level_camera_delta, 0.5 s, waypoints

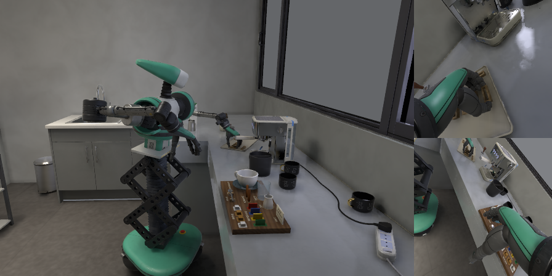R -97 353 1071, 0 100 0, 74 0 67, 96, tips 15 -12 123, 21 106 124, 4 106 125, -13 107 122, -28 104 102. L 187 525 1797, -2 100 -5, -92 0 39, 38, tips 16 -20 124, 21 -76 125, 4 -71 124, -13 -78 121, -27 -71 109. Base. Camera 1395, 0 25 97, 100 -1 0

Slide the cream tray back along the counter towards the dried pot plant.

R500501499500500500500t500500500i500500500r500500500 L500500499500500500485t500479495i499515497m501500500r501504500l500500500 B502562483
